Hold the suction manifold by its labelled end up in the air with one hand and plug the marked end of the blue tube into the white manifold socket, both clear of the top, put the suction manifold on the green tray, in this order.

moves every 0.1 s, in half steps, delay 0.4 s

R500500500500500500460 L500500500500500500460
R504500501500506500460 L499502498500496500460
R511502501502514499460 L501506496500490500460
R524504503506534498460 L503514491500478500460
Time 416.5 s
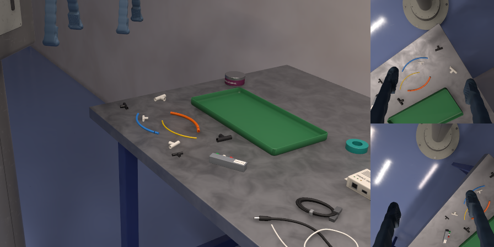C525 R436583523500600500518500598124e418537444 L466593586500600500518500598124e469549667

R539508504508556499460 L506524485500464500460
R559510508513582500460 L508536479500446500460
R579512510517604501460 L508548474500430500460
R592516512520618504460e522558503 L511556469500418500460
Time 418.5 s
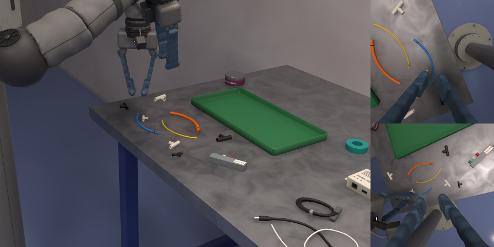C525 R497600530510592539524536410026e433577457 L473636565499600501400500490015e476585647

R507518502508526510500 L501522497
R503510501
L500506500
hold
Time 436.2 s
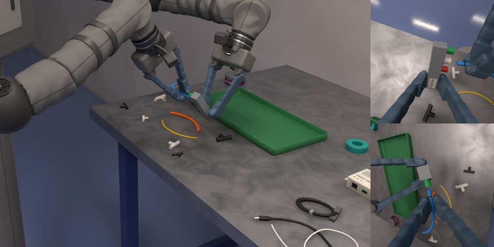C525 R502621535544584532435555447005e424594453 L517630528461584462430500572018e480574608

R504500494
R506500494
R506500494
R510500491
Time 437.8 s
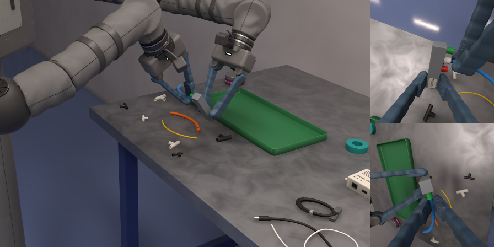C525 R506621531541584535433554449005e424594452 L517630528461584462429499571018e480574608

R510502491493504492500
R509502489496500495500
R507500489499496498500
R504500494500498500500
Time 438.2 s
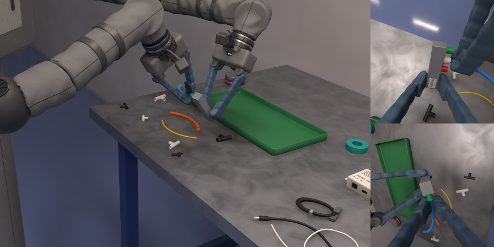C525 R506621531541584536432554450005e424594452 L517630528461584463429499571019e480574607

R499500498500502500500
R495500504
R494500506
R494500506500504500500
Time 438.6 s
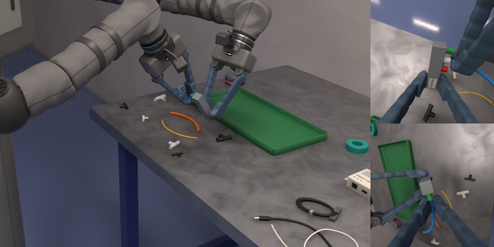C525 R506621530542584535434555449005e424594452 L517630528461584462429499571019e480574607

R495500504500502500500
hold
hold
R498500501500500500522
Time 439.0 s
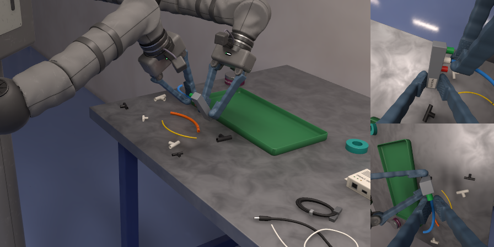C525 R506621531543584534433555449005e424594452 L517630528461584463430499571019e480574608

hold
hold
hold
hold
hold
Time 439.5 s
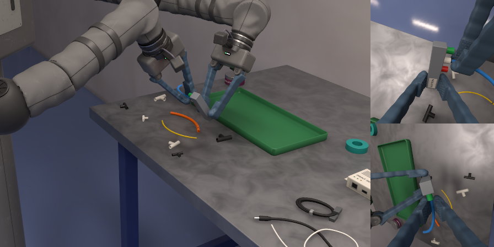C525 R506621531543584534433555450005e423594452 L517630528461584463431500572018e480574608

hold
hold
R497496499
R489478491
R477454480 L503500503501500497500
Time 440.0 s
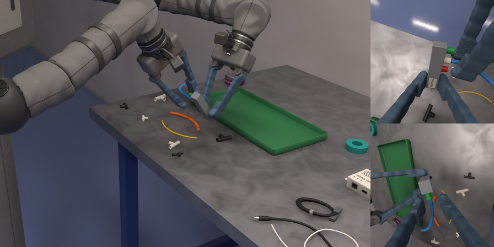C525 R505621531543584534433555450028e423594452 L517630528461584462430500572018e480574608

R464428468 L518500517507502489500
R455414458 L538502538513506477500
R461424458 L573504573525512460500
R470444461 L604506603534516444500
R481466468 L628508626542518436500
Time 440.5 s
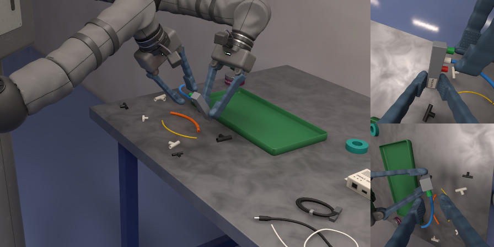C525 R503616529543584534433555450028e422591449 L517630529462585463430500572018e480574608

R487480475 L638512636548520434500
R490486476 L641524641549522433500
R493488479 L640538637553522436500
R496490482 L626552625549520444500
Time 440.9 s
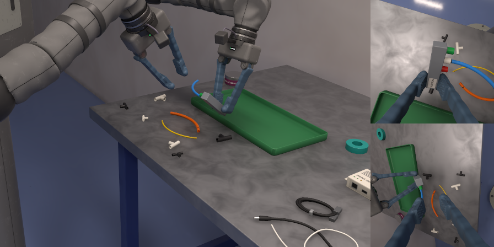C525 R497605523543584534433555450028e419586443 L531631542483596479437505577018e481568613

R498494488 L603556601541516453500e500528513
L569550568529512467500
L540540539
L518526517
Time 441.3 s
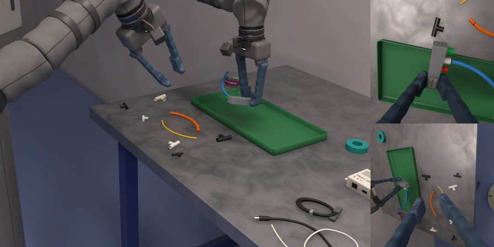C525 R496604520543584534433555450028e418585441 L550635562512599503446504584018e481564616

hold
hold
hold
hold
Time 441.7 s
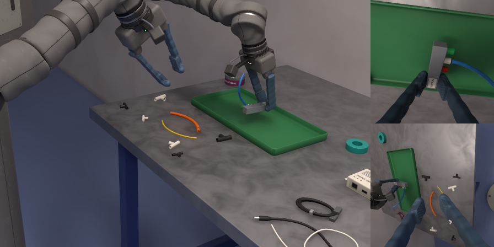C525 R496603518543584534433555450028e417584441 L562643573530594517452499588018e481569618

L498516501
L498530501
L500540500
L500540500
L500532500
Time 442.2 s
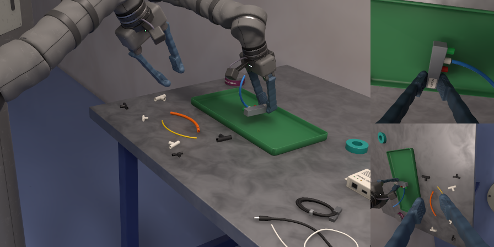C525 R496603518543584534433555450028e417584441 L562644573530594517452499588018e481569617

L500526500
hold
L499508498
hold
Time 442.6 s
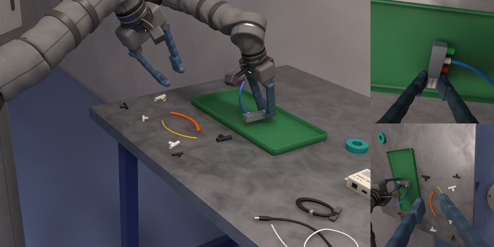C525 R496603518543584534433555450028e417584441 L562649573530594517452499588018e481572617

hold
L500500500502500499515
hold
L500498500
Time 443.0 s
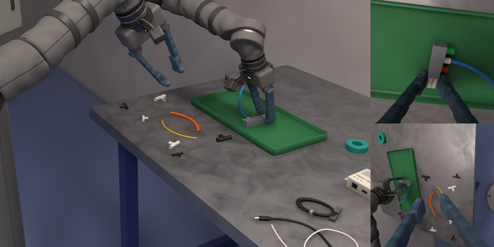C525 R496603518543584534433555450028e417584441 L562652573530594517452499588018e481574616

hold
hold
L500494500
L500476500
L498454501
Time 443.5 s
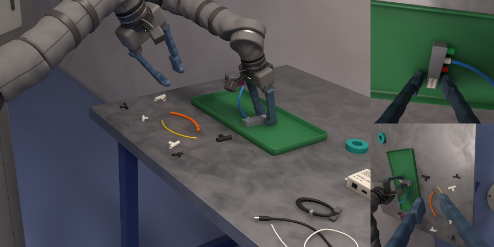C525 R496603518543584534433555450028e417584441 L562652573530594518452499588034e481574616

L487422504
L470398510
L443380519
L422378526
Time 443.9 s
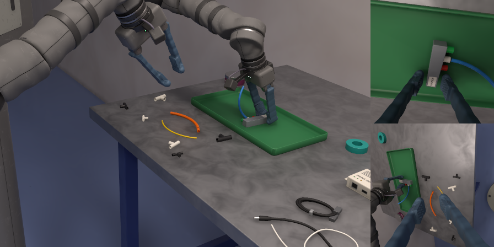C525 R496603518543584534433555450028e417584441 L562649573530594518452499588034e481572617

L416396526
L425420523
L451452516
L473476509
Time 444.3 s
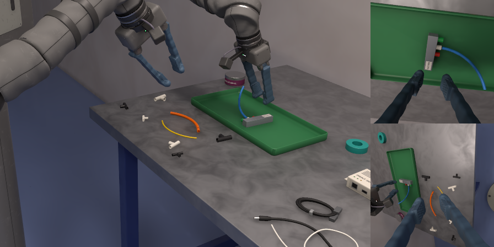C525 R496603518543584534433555450028e417584441 L555632575531593517452499588034e482560627

hold
hold
hold
hold
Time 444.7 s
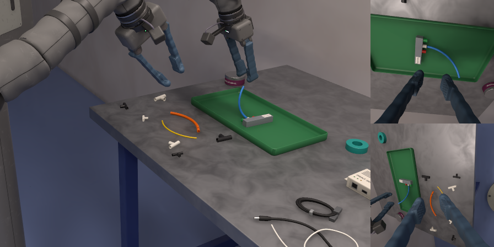C525 R496603518543584534433555450028e417584441 L545622578531593517452499588034e480553636

hold
hold
hold
hold
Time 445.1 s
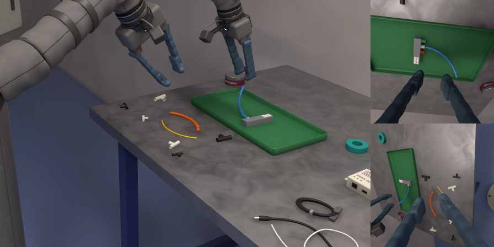C525 R496603518543584534433555450028e417584441 L545621578530594518452499588034e480552636

hold
hold
hold
hold
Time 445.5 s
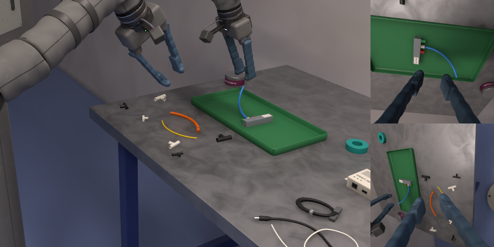C525 R496603518543584534433555450028e417584441 L545621578530594518452499588034e480552636

hold
hold
hold
hold
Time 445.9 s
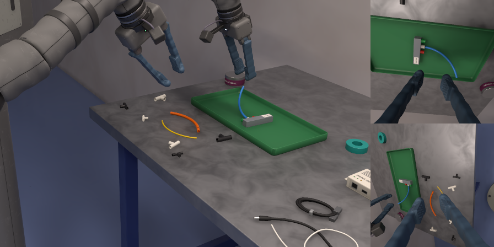C525 R496603518543584534433555450028e417584441 L545621578530594518452499588034e480552636

done
